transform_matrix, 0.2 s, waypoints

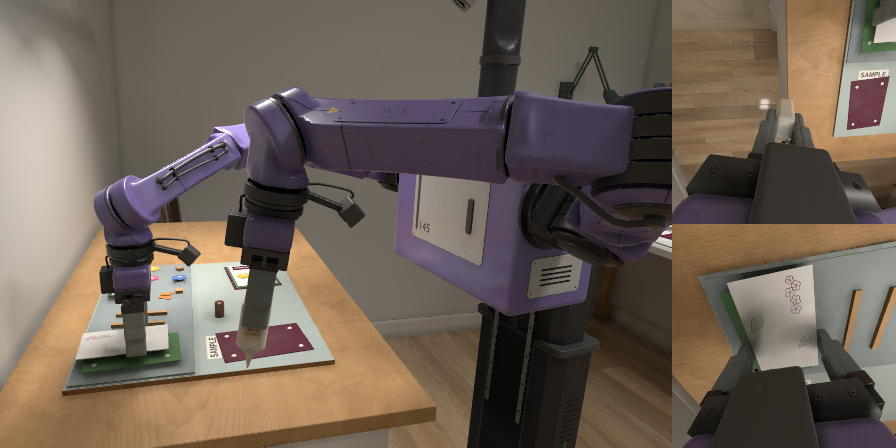R 628 -116 884, -1 -1 -100, -11 -99 1, 87. L 511 159 1022, 12 -11 -99, -36 -93 6, 23. Base. Camera 664 688 1268, -41 -88 -25, -91 42 4
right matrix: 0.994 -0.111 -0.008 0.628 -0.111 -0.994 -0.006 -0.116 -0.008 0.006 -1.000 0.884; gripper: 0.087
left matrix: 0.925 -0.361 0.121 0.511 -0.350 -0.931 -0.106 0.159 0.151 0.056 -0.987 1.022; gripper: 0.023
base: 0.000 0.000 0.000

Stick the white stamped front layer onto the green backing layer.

right matrix: 0.994 -0.112 -0.007 0.627 -0.112 -0.994 -0.005 -0.116 -0.006 0.006 -1.000 0.884; gripper: 0.084
left gripper: 0.000
base: 0.000 0.000 0.001
